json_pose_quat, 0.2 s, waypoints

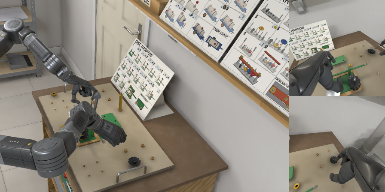R 562 -244 159, 30 30 -91, 71 -70 1, 34, tips 15 13 124, 15 80 125, 7 44 74, -10 40 66, -22 39 59. L 519 -1 192, 2 -42 -91, -100 -6 0, 34, tips 15 -13 111, 15 -81 111, 7 -44 74, -10 -41 66, -21 -39 60. Base. Camera 64 -1255 1157, 43 70 -56, 88 -46 9
{"right": {"position": [0.562, -0.244, 0.159], "rotation": [0.080, -0.901, -0.376, -0.201], "gripper": 0.034, "thumb": [0.015, 0.013, 0.124], "index": [0.015, 0.080, 0.125], "middle": [0.007, 0.044, 0.074], "ring": [-0.010, 0.040, 0.066], "little": [-0.022, 0.039, 0.059]}, "left": {"position": [0.519, -0.001, 0.192], "rotation": [0.147, 0.711, -0.670, 0.155], "gripper": 0.034, "thumb": [0.015, -0.013, 0.111], "index": [0.015, -0.081, 0.111], "middle": [0.007, -0.044, 0.074], "ring": [-0.010, -0.041, 0.066], "little": [-0.021, -0.039, 0.060]}, "base": [0.000, 0.000, 0.000]}

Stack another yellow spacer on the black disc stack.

{"right": {"thumb": [0.015, 0.014, 0.124], "middle": [0.007, 0.044, 0.073], "ring": [-0.010, 0.041, 0.066], "little": [-0.021, 0.039, 0.059]}, "left": {"position": [0.527, -0.013, 0.197], "rotation": [0.158, 0.657, -0.722, 0.147], "middle": [0.007, -0.044, 0.073], "little": [-0.021, -0.039, 0.059]}}
